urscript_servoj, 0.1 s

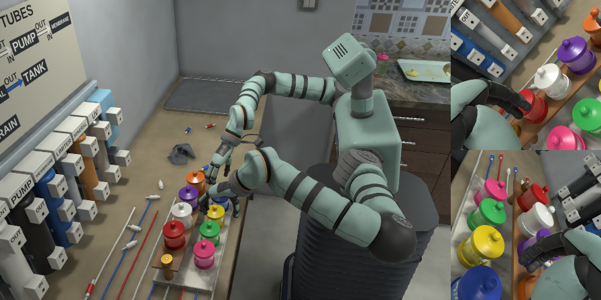R joints 111 20 -73 85 93 -68 53, 485 195 994, 8 3 -100, 50 86 6, 50, tips 13 8 104, 20 70 105, 6 71 106. L joints 121 120 -92 123 116 -77 50, 438 401 1062, 0 0 -100, -100 4 0, 64, tips 13 -1 105, 20 -77 105, 5 -78 105. Torso joints 179. Base. Camera 307 1036 1727, 15 -79 -59, -98 -19 0
servoj([1.9305, 0.3516, -1.2689, 1.4773, 1.6173, -1.1816, 0.9194]) # right
rq_move(95) # right
set_thumb([0.013, 0.008, 0.104]) # right
set_index([0.020, 0.070, 0.105]) # right
set_middle([0.006, 0.071, 0.106]) # right
servoj([2.1118, 2.0903, -1.6091, 2.1457, 2.0290, -1.3476, 0.8722]) # left
rq_move(53) # left
set_thumb([0.013, -0.001, 0.105]) # left
set_index([0.020, -0.077, 0.105]) # left
set_middle([0.005, -0.078, 0.105]) # left
set_torso([0.179])
set_base([0.000, 0.000, 0.0000])

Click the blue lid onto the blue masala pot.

servoj([1.9227, 0.4751, -1.2406, 1.5781, 1.6741, -1.2105, 0.8971]) # right
rq_move(96) # right
set_index([0.020, 0.071, 0.106]) # right
set_middle([0.006, 0.072, 0.106]) # right
servoj([2.1120, 2.0885, -1.6083, 2.1455, 2.0290, -1.3493, 0.8745]) # left
rq_move(51) # left
set_base([0.000, 0.000, -0.0004])
